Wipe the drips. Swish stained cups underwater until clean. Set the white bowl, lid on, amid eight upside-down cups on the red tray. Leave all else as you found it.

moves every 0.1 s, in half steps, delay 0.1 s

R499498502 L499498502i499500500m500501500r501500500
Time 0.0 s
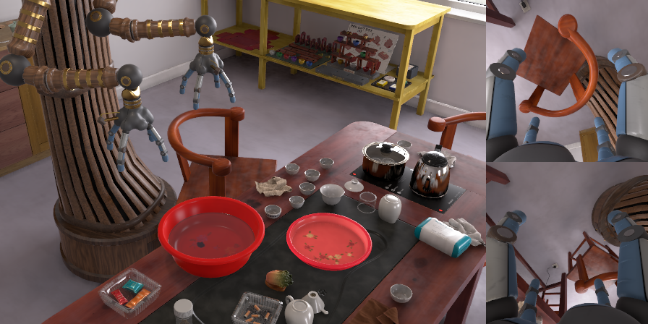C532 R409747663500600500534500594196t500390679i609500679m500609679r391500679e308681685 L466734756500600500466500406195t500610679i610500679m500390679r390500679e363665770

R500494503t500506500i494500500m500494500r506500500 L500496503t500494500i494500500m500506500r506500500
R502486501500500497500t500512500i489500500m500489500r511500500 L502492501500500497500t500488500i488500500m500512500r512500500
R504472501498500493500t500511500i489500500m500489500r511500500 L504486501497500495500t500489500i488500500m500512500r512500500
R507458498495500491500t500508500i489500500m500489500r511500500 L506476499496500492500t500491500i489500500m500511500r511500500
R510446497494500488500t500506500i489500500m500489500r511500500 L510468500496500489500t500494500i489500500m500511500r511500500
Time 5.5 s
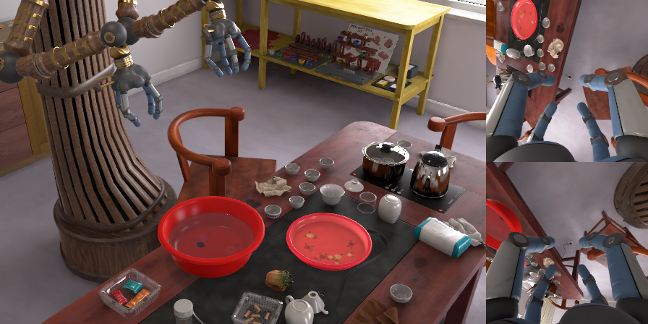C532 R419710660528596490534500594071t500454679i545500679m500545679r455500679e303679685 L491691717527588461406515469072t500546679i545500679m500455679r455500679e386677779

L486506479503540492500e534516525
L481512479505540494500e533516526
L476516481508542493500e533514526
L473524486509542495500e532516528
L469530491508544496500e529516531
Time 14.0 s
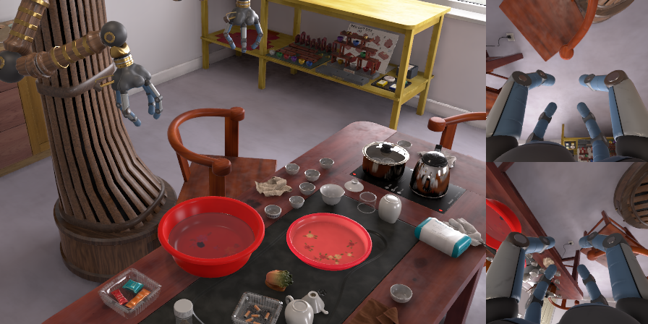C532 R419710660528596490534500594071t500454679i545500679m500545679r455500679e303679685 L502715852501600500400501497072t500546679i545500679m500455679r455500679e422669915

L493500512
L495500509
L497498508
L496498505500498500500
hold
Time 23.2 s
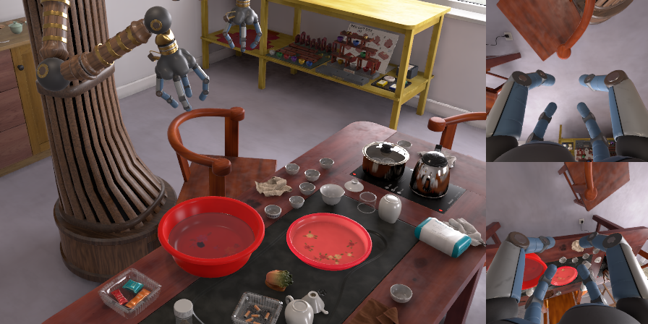C532 R456695658527596508596473505072t500454679i545500679m500545679r455500679e346677665 L501716855500600500400500495072t500546679i545500679m500455679r455500679e419669916

R468528492496500512500e477476471
R465528493496500512500e476476473
R465526493497500510500e476478476
R464526494497500510500e478480480
R464524494497500510500e479480481
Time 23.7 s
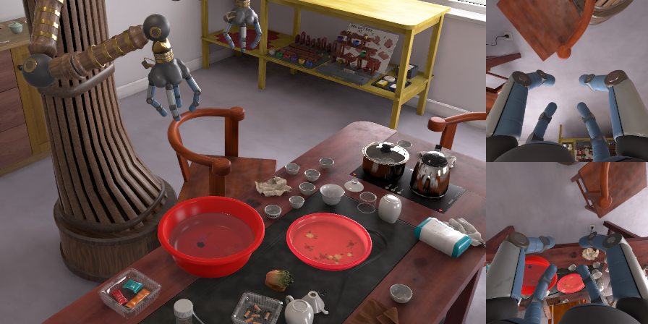C532 R447703656517599504598483506072t500454679i545500679m500545679r455500679e338671659 L501716855500600500400500495072t500546679i545500679m500455679r455500679e420669916

R465524495497500510500e481480482
R467524494498500509500e482480484
R468522495498500509500e483484486
R468520495498500509500e484486488
R470518496499500507500e487486490
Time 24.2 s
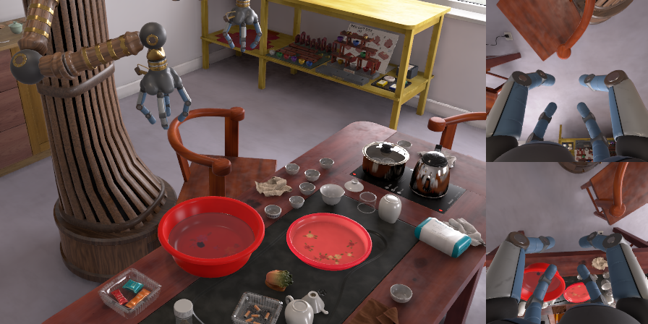C532 R437710654508600501600492506072t500454679i545500679m500545679r455500679e331666655 L501716855500600500400500495072t500546679i545500679m500455679r455500679e420669916

R472516496499502507500e487486490
R474512497499502507500e491488493
R477512500e492492494
R481510498499500504500e492492494
R484508498499500504500e497494495
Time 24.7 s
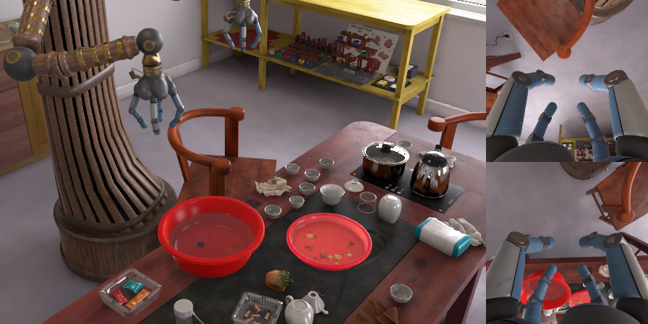C532 R431714653502600501600498505072t500454679i545500679m500545679r455500679e327663653 L501716855500600500400500495072t500546679i545500679m500455679r455500679e420669916

R488504498e498494496
R492504501499500502500
R493502502
R496500502
hold
